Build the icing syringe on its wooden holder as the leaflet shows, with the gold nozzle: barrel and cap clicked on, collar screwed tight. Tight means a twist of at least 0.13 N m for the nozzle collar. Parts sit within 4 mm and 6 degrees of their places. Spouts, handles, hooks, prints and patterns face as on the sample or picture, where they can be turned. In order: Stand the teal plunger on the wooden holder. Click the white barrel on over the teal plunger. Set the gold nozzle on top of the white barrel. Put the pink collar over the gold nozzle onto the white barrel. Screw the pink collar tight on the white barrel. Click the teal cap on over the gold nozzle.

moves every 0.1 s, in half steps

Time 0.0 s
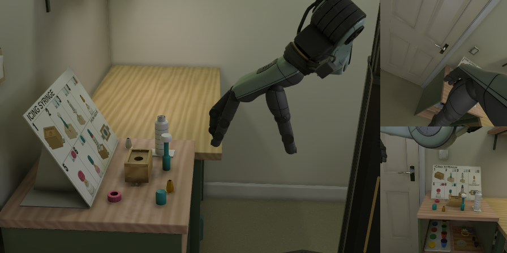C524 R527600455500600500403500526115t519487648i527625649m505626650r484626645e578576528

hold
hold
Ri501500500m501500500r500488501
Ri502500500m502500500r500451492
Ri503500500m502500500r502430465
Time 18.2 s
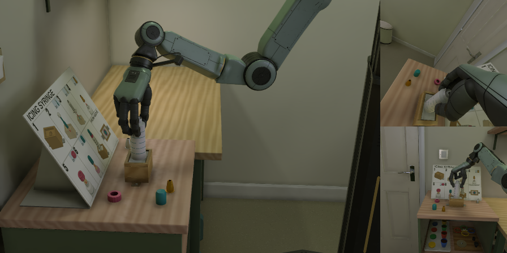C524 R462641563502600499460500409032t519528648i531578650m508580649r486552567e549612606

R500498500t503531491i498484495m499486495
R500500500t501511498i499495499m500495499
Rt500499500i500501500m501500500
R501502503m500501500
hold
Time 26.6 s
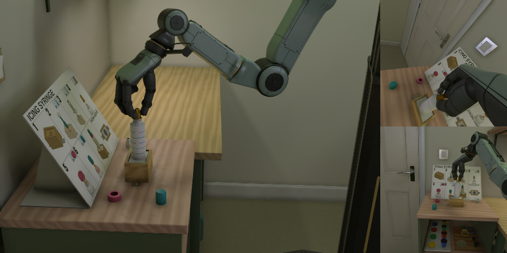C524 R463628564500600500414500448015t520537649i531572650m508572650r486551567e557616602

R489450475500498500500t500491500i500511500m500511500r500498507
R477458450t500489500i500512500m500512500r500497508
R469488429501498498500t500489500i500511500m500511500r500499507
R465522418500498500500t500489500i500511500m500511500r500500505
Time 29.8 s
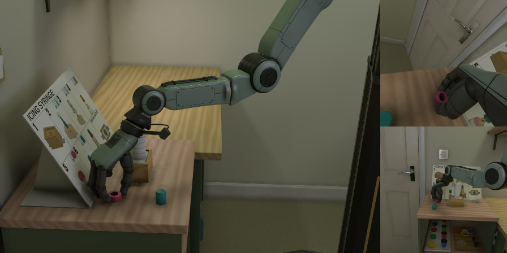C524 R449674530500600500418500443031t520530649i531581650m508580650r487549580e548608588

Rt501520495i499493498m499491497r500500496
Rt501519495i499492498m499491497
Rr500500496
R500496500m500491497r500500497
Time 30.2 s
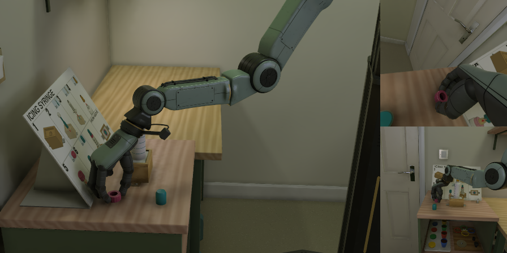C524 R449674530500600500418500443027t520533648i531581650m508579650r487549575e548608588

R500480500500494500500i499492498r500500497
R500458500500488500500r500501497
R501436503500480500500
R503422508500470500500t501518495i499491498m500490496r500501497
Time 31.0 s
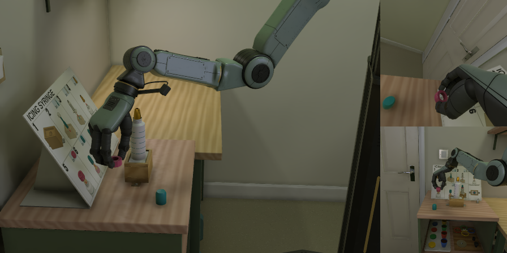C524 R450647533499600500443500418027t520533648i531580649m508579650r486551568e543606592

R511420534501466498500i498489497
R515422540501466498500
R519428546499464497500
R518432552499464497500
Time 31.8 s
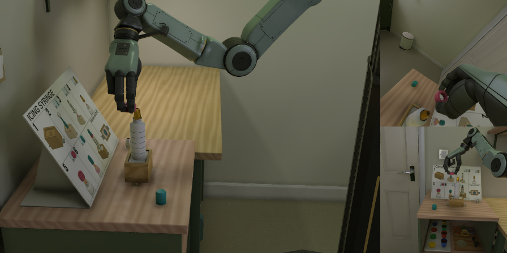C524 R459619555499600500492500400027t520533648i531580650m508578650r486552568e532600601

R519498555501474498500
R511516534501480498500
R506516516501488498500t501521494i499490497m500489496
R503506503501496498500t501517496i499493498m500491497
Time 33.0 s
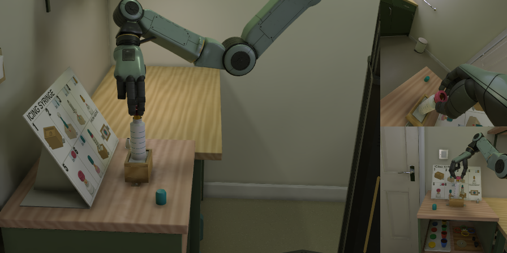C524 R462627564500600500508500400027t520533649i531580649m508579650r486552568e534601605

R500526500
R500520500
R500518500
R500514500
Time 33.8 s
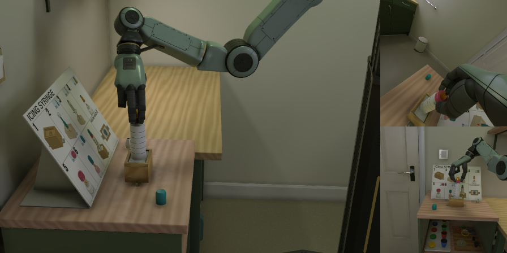C524 R462632564500600500508500400027t519533649i531580650m508578649r486552568e535602605

R500510500501502498500
R500508500501516498500
R499508502500532500500
R502508501500556500500
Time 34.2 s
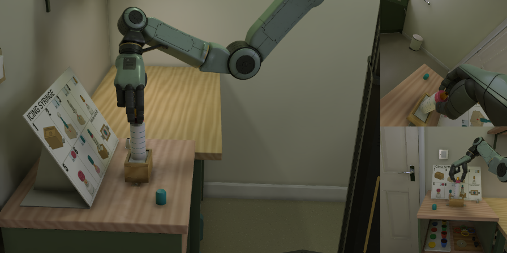C524 R462632564500600500495500400027t520533648i530580649m508578650r486552568e538605606

R502508501503576499500
R500508500501584498500
R500508500500584500500
R500508500502582501500
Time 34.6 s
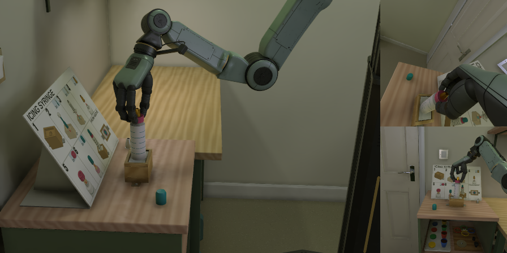C524 R462632564500600500440500420027t520533648i530580649m508578649r486552568e551613605

R501508498502580501500
R501508498500578500500
R500506500500576500500
R500506500503576499500
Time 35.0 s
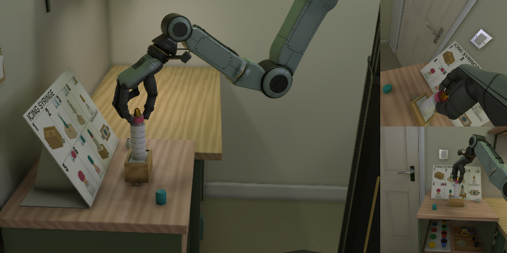C524 R462632564500600499405500468027t520533648i530580649m508578649r486552568e560617601

R501506498503576499500
R499506497502576501500
R498506499500580500500
R498506499501582498500
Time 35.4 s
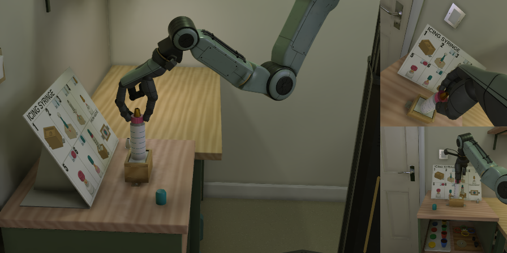C524 R462632564500600499403500526027t519533648i530580649m508578649r486552568e560616594

R499506497503586499500
R499506497503584499500
R498506499500572500500
R498504499500556500500
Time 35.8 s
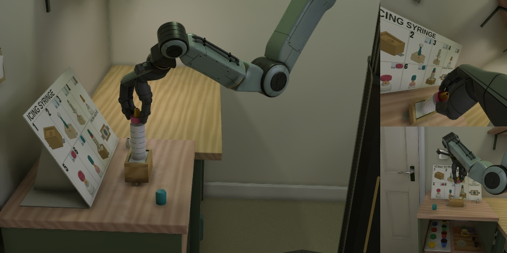C524 R462632564500600500435500576027t519533648i530579649m508578649r486552568e553610585

R498504499501532498500
hold
hold
Rt501519495i499492498m500491497
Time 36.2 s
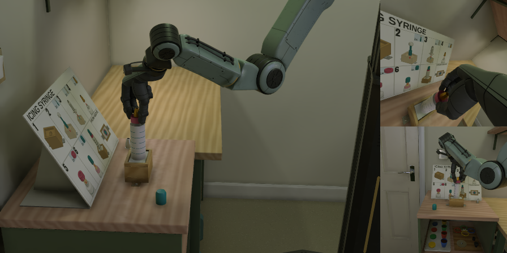C524 R462632564500600500446500584028t519532648i530580649m508579650r486552568e550607582

R498502499t500506499i500497500m500497499
Rt500499500i500501500m500501500
hold
Ri500501500m500501500
R500502500500498500500t500499500i500501500
R500502500500486500500t500498500i500503500m500503500
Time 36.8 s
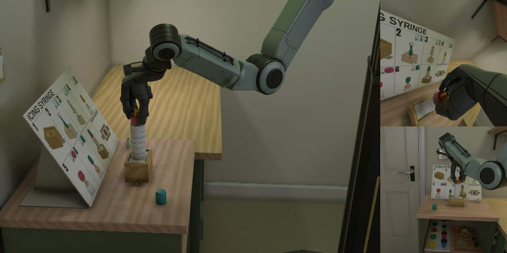C524 R462632563500600500444500583032t518530648i531582649m508581650r486552568e550607582

R499502502500468500500t501493500i500508500m500508500r500499503
R499500502500444500500m500510500r500497507
R500500500500424500500i500504500m500505500r500497508
R502500501497418501500t500499500r500499507
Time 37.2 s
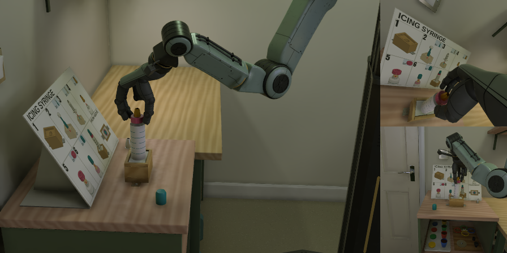C524 R462633563501600501417500556046t519524648i531589650m508590650r487549574e556613588

R501500503497418501500i500499500m500499500r500500505
R499500502499418502500
R500500500500422500500r500500502
R502500501498424499500
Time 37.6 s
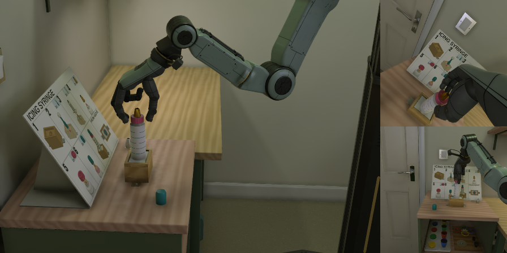C524 R462633564501600501400501490045t519524648i531588649m508589650r487549579e561617597

R499500502497424501500
R499500502497424501500
R499500502498424499500
R499498502498422499500
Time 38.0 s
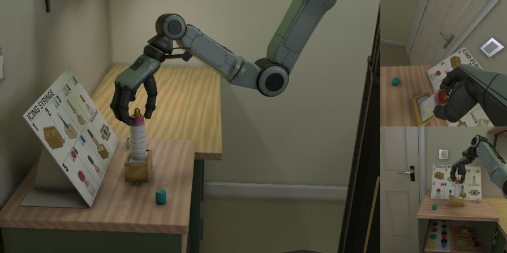C524 R462633564500600501423500437045t519524648i531588649m508589650r487549580e557616603

R500500500498422499500
R500500500499420497500
R499498502499418497500
R497498501498416499500
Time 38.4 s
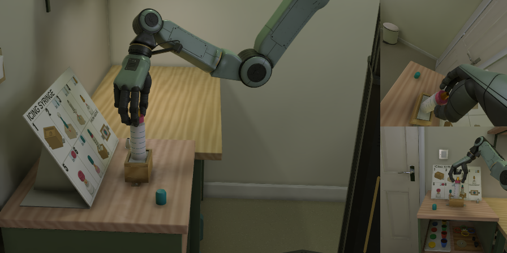C524 R462633564500600501466500406045t519524648i531588649m508589650r487549580e545610606

R497500501498416499500
R500498500501422498500
R500496500501434498500
R500498500499456497500
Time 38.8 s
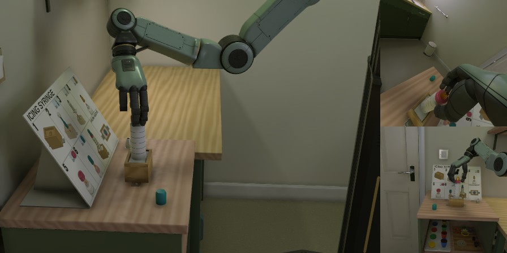C524 R462632564500600500528500404045t519524648i531588649m508589650r487549580e531599604

hold
R502498501500496500500
hold
R500500500i500501500
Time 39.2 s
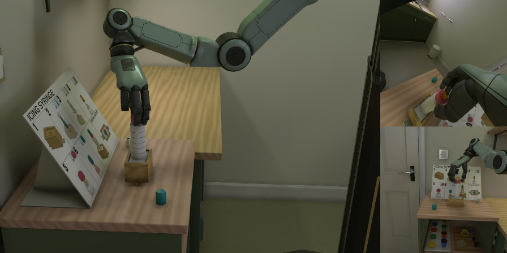C524 R462632564500600500533500405045t519524648i531588649m508589650r487549580e529597603

Rt500503500i500498500m500496500
Rt500505500i500496500m500495500
Rm500495500
Rt500504500i500496500m500495500
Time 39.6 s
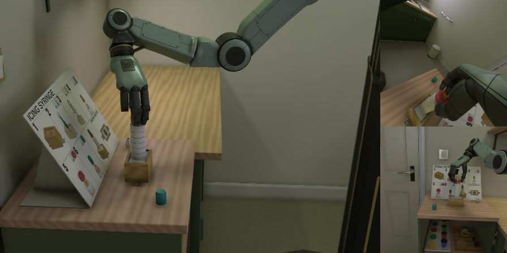C524 R462632564500600500532500405036t519528648i531584649m508583650r487549580e529597603

Rt500503500i500497500m500495500
Rt500503500i500497500m500495500
Rt500504500i500497500m501500500
Rt500499500i500497500
Rt500501500i500501500m500498499
Rt501510498i500497499m499493498r500500498
Rt502520495i499492498m499489496r500500496
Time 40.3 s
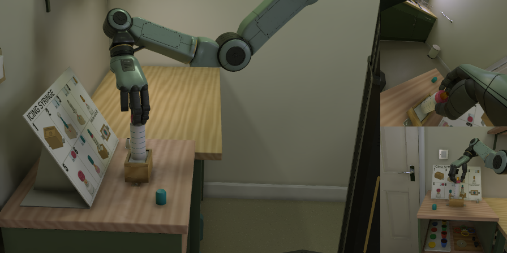C524 R462632564500600500532500405031t520531649i531581650m508581650r487549579e529597603

Rt502525492i499488497m499487495
R500500500500510500500r500500496
R500500500500524500500m500487495r500500497
R502500501500546500500t502523493i498489497r500500497
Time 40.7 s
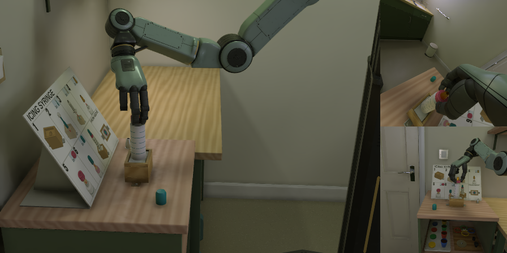C524 R462633564500600500524500403027t520533648i531580649m508580649r487549574e531599604

R501500498502570501500r500501497
R501500498502582501500
R500500500500586500500m499487496r500501497
R501502498499586502500
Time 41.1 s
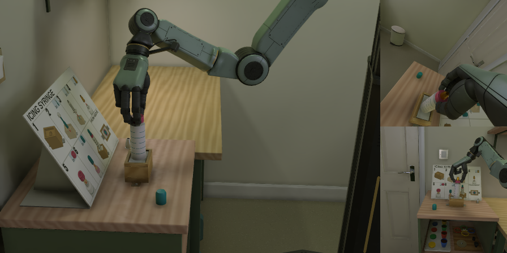C524 R462633564501600500465501406027t520533648i531580649m508579650r487550571e545610606

R501502498499582502500r500501497
R501502498500578500500
R501502498502576501500
R501502498502576501500
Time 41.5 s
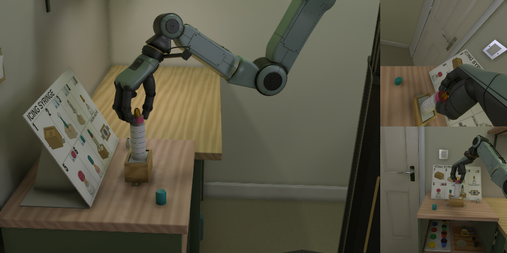C524 R462633564500600500417500444027t519533648i531579649m508579650r486551568e558616603

R498502499500576500500
R498502499501576498500
R499502497503576499500
R499502497503576499500
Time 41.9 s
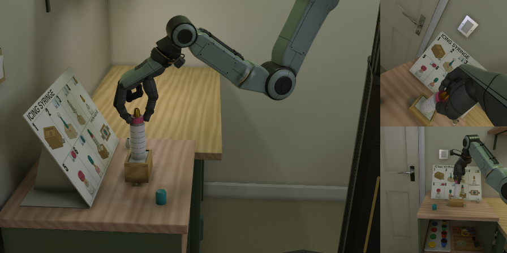C524 R462633564500600499400500499027t519533648i531579649m508579650r486551568e562617598

R498502499503578499500
R498502499503580499500
R498502499501582498500
R498502499501580498500
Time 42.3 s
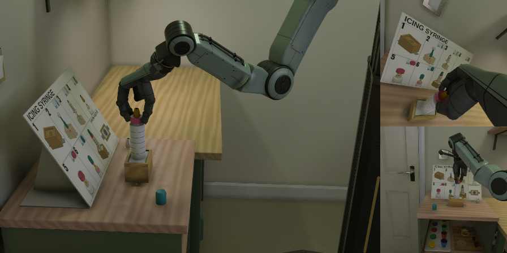C524 R462633564499600499417500556027t519533648i531579649m508579650r486551568e557613589

R498502499503572499500
R500502500503554497500
R500502500502528496500
hold
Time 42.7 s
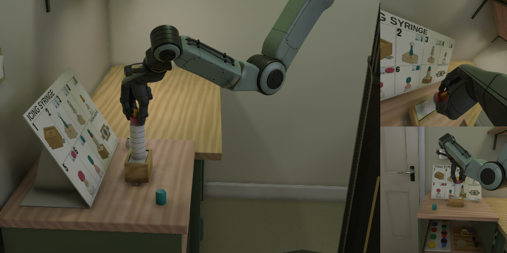C524 R462633563500600500446500584027t519533648i531579649m508579650r486551568e550608583

hold
Rt502516496i499493498m500492497r500501500
R500500500t500504499i500498499m500498499r500501500
Rt500499500i500501500m500501500r500499500
Rr500499500
Rt500499500i500501500
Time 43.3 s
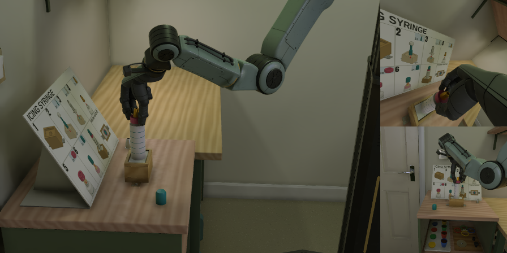C524 R462633564500600500446500584031t519531648i531581649m508581650r487550568e550607582

R500500500500498500500i500501500m500501500
R500500500500486500500t500497500i500504500m500504500
R500500500500468500500t501493500i500507501m500509500r500499504
R501500503500444500500r500499506
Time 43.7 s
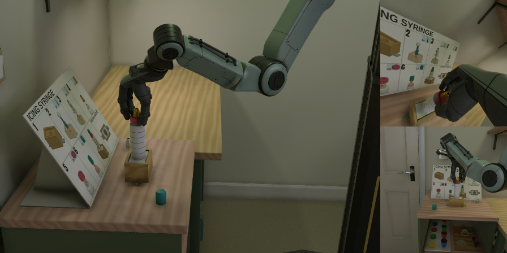C524 R462633563501600500432500573042t519526648i531587650m508587650r487550570e552609584

R501500503498424499500t501497500m500504499r500499507
R502500501498418499500m501500500r500499507
R502500501499420502500i499500500r500499506
R502500501499422502500
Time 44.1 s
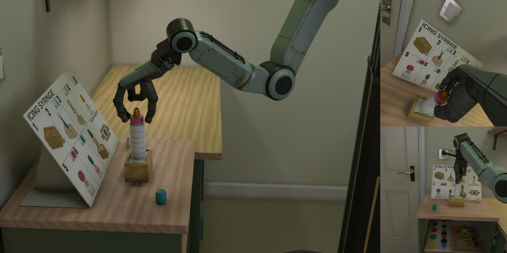C524 R462633564501600501404500528045t520524648i531588650m508589650r487548578e560616593

R500500500497424501500
R499500502498424499500
R499500502498424499500
R499500502498424499500
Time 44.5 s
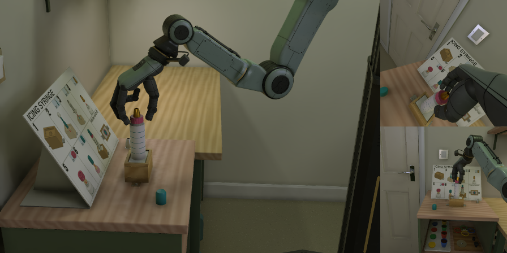C524 R462633564500600501407501463045t520524648i530588650m509589650r487548579e560617601

R500500500498424499500
R500500500498422499500
R499500502498420499500
R499498502498420499500
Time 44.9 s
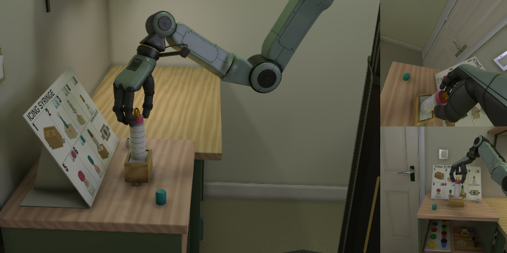C524 R462633564500600501444501417045t520524648i530588650m509589650r487548579e553614605

R499500502498418499500
R500500500499416497500
R500498500499416497500
R498498499499420497500
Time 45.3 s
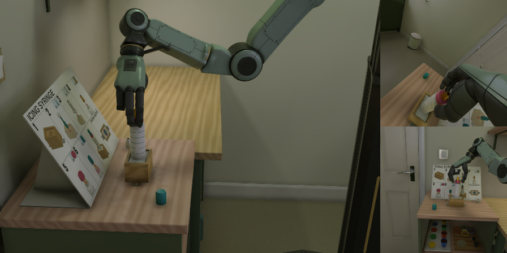C524 R462633564500600500504500400045t520524648i530588650m509589650r487548579e538605605

R497498501499432497500
R500498500500454500500
R502498501500480500500
hold
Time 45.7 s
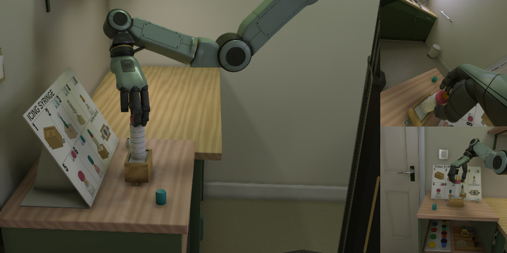C524 R462633564500600500532500405045t520524648i530588650m509589650r487548579e530597603

hold
hold
Rt500503501i500496500m500496500
Rt500504501i500494500m500494500
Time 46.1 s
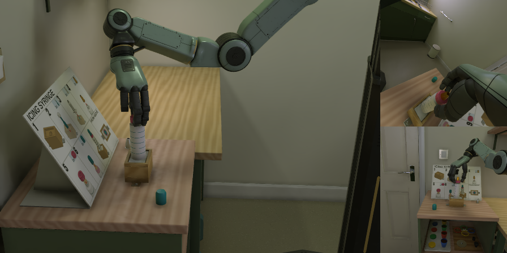C524 R462633564500600500532500405041t520525649i530586650m509586650r487548579e529597604

Rt500504500i500494500m500494500
Rt500506500i500494500m500494500
Rt500505500i500494500m500494500
Rt500505500i500494500m500499500
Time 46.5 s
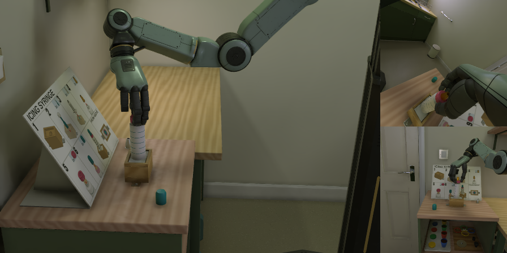C524 R462633564500600500532500405030t520530649i531579651m509581651r487548579e529597603

R500500500t500504499i500497499m499497499
Rt501514496i499493498m499493497r500500497
Rt502523493i499489496m499488495r500500496
Rt502525492i498487496m500488495
R500500500500508500500t502525492i498486496m500487495r500500497
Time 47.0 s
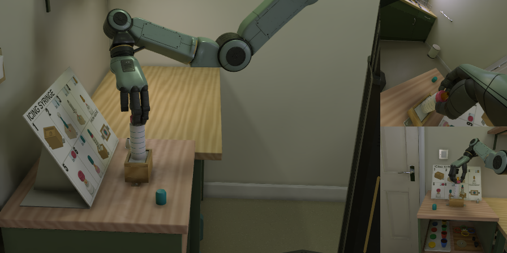C524 R462633564500600500532500405027t520533648i531578650m508579650r487548576e530597603

R500500500500522500500i498487496r500500497
R500500500500544500500r500500497
R500500500500568500500r500501497
R502500501500582500500r500501497
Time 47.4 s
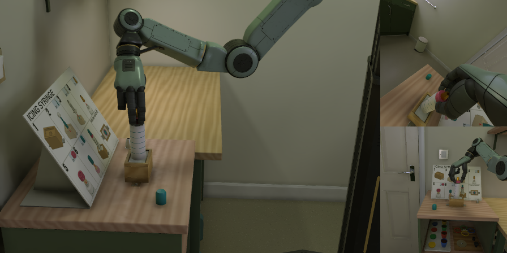C524 R462633564501600500499500400027t520533648i531578650m508579649r487549572e537604605

R502502501500584500500
R501502498502584501500r500501497
R500500500502582501500
R502500501499580502500
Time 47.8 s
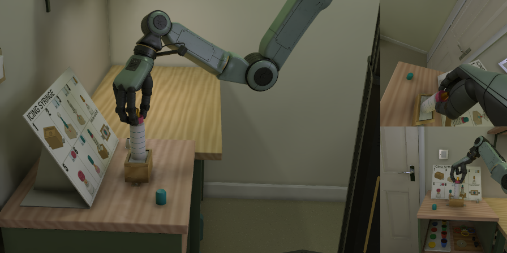C524 R462633564501600500445501416027t520533648i531578650m508579650r487550569e552614605

R500502500501578503500m499487496r500502499
R500502500502576501500
R500502500500576500500
R500502500500576500500
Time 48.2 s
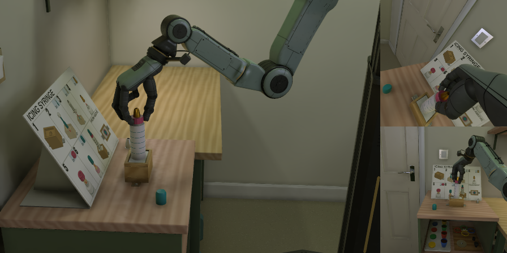C524 R462633564500600499405500469026t520533648i531578650m508579650r487552568e561617601

R500502500502574501500
R500502500503576499500
R500502500501578498500
R500502500502580501500
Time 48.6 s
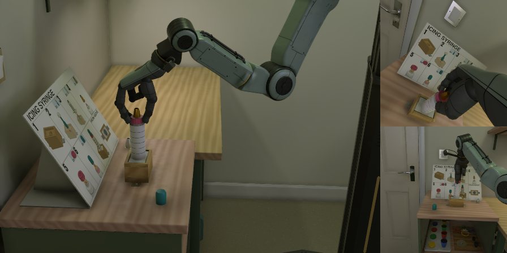C524 R462633564500600499404501527026t520533648i531578650m508579650r487552568e560616594

R500502500502582501500
R500502500501582498500
R500502500501572498500
R499502502500554500500
